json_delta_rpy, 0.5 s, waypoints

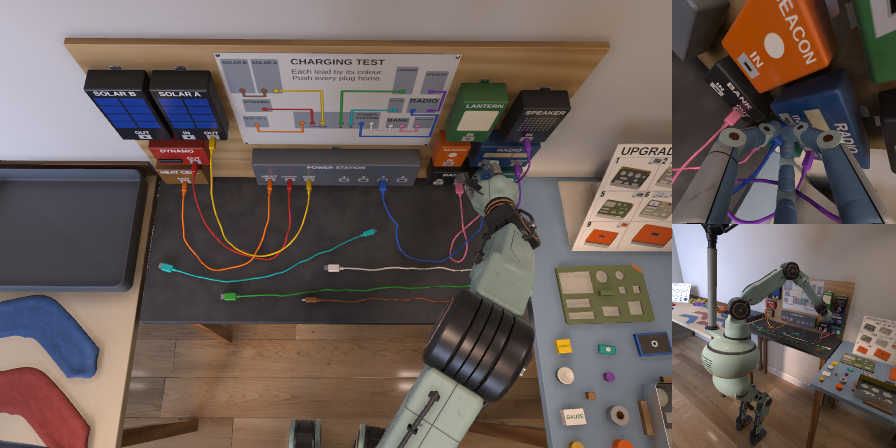R 685 -265 938, 82 -1 -57, 29 -86 43, 5, tips 0 -12 147, 4 2 143, -11 11 147. Base. Camera 178 31 1877, 35 2 -94, 9 -100 1

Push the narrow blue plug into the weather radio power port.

{"arm": {"position": {"x": -39.2, "y": 1.6, "z": -0.1}, "rotation": {"roll": 0.5, "pitch": -0.1, "yaw": -11.3}, "grip": 0.00, "thumb": {"thumb_x": 0.0, "thumb_y": 5.5, "thumb_z": -2.0}, "index": {"index_x": 4.0, "index_y": 2.0, "index_z": 2.0}, "middle": {"middle_x": 5.0, "middle_y": -7.5, "middle_z": -3.5}}, "base": {"forward": -0.5, "left": 0.3, "turn_left": 0.0}}
